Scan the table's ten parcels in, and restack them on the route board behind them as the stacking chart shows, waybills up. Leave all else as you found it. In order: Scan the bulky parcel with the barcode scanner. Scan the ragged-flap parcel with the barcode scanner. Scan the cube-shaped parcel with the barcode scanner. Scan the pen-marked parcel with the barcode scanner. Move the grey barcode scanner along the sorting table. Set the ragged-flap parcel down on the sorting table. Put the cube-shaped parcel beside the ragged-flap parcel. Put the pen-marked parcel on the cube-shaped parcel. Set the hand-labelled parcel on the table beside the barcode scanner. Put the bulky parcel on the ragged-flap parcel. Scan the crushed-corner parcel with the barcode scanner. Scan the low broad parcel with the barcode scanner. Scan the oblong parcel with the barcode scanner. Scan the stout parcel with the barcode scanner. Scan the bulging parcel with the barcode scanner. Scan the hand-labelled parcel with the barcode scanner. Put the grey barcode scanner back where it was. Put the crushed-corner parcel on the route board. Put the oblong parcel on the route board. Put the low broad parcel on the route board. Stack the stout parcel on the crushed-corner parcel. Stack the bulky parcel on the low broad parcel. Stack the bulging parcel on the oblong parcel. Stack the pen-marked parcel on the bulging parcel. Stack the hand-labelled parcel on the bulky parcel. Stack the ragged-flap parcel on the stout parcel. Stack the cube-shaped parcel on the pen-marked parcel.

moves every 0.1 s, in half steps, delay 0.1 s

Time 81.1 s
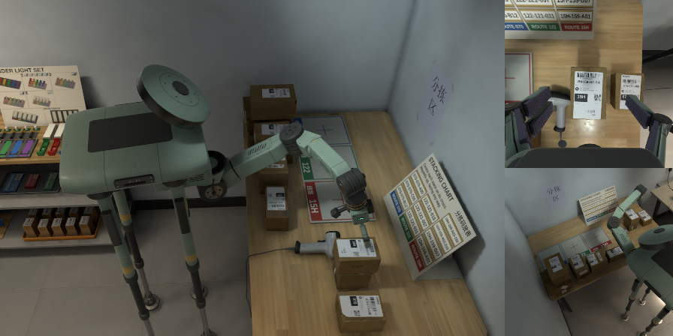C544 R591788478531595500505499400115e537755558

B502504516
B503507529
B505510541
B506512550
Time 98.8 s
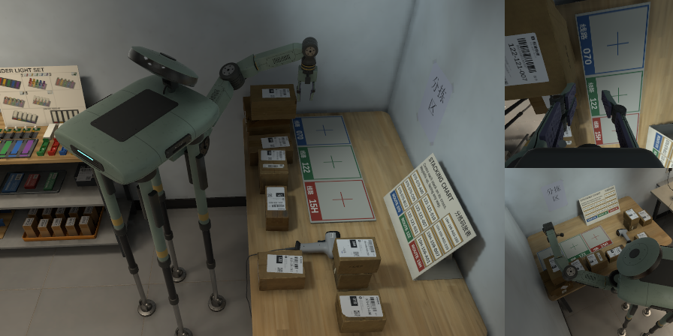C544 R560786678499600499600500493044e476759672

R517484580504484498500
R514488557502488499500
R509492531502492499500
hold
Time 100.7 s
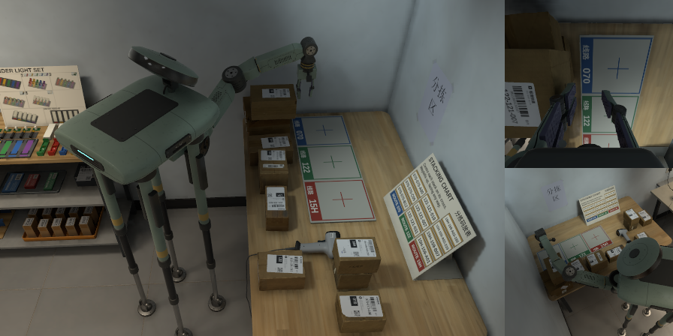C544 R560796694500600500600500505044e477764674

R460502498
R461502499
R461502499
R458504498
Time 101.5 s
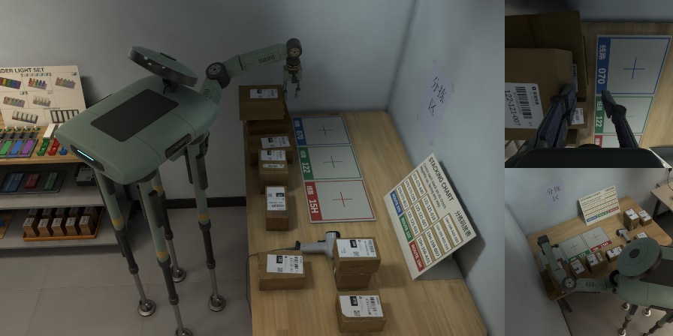C544 R543797693500600501600500505044e458764682

hold
hold
hold
R513482499
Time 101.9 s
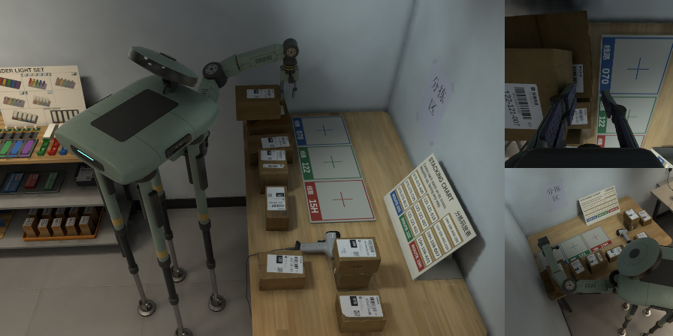C544 R541797693500600500600500505044e455764682

R524458501500500500540
R515426500500500496540
R491406499502500488540
R464400498503500477540
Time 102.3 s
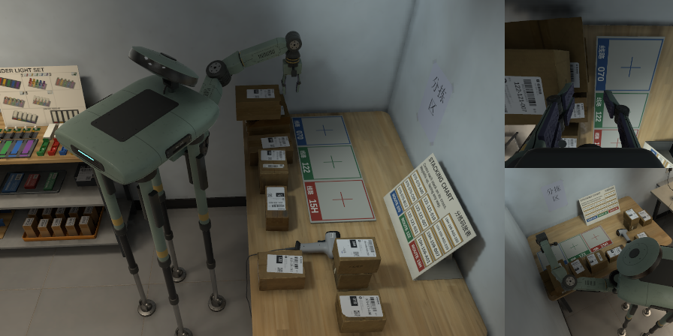C544 R543786693502600500600498505054e460760680

R446408497503500466540
R434420498501500462540
R427432497501500461540
R420450495501500461536
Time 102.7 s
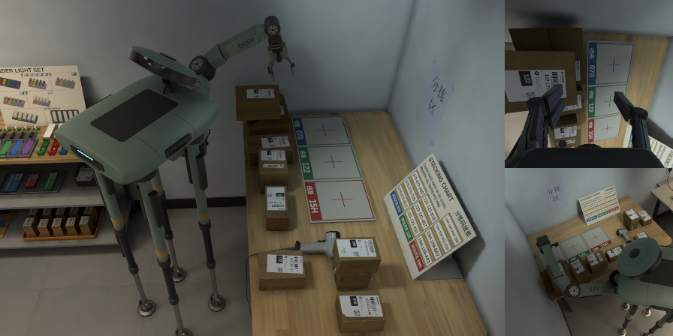C544 R531767693526596502596474505089e442754680

R412466497501500461500
R403482496501502462500
R394494495501502461500
R391500494499500461500
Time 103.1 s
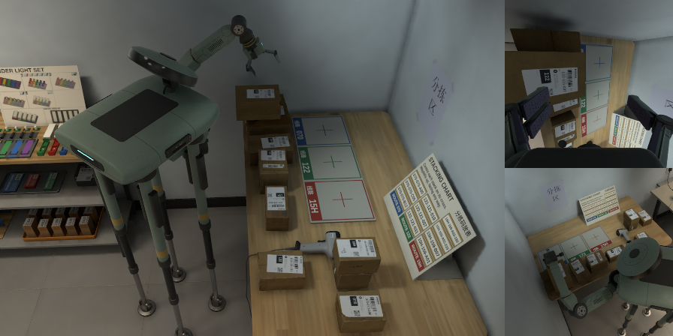C544 R512760691553585504585447503120e414764682

R394502495499500463500
R403508496499502463500
R407520496501502462500
R420540497501502461500
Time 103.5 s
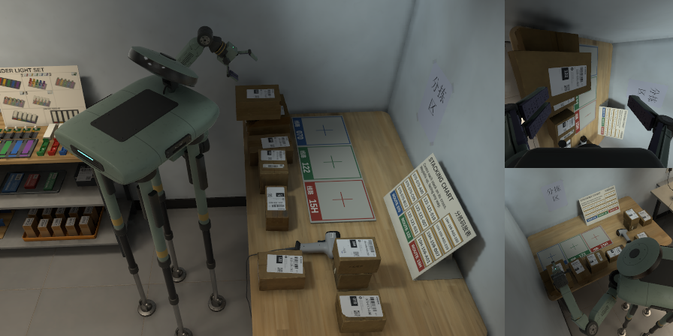C544 R489761691575566504566425503120e389787677

R436562497501502461500
R451582497501502461500
R460596498501500462500
R467598499500500465500
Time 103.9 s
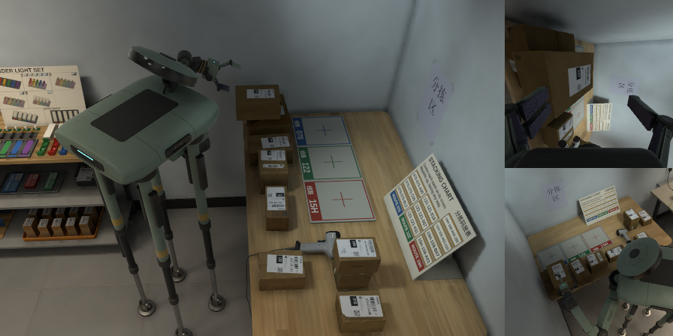C544 R476775690591540505540409501120e379823665

R467600499499502463500
R469598498502502464500
R469596498502500464500
R475578498501500471500
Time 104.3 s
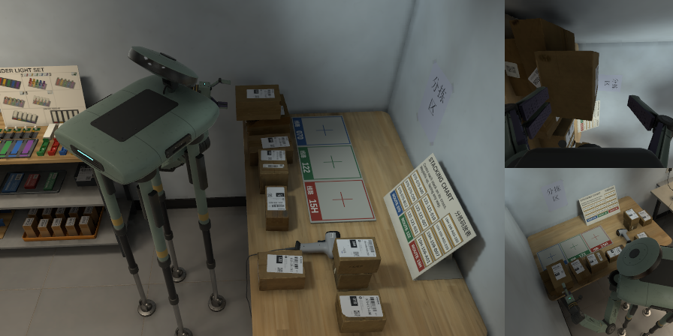C544 R469797690599513505513401500120e390861643

R482556499498500481500
R489530500499502492500
hold
hold
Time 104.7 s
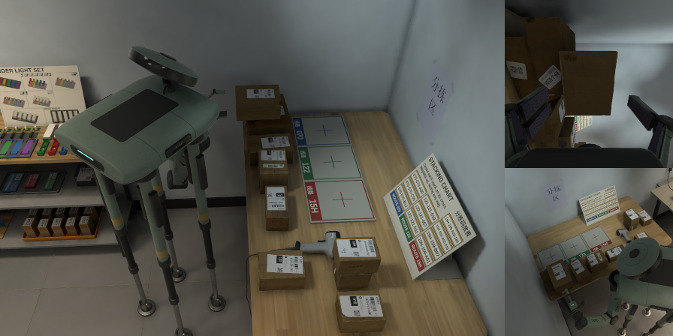C544 R465807690600499505499400500120e405876627

hold
hold
hold
hold
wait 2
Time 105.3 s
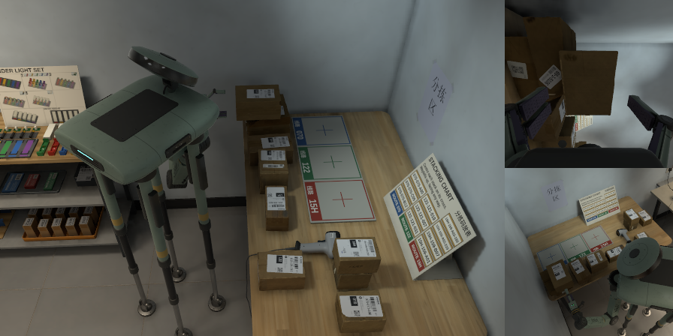C544 R465807690600500505500400500120e405876628

R523500503
R545500504
R555502502
R552500504
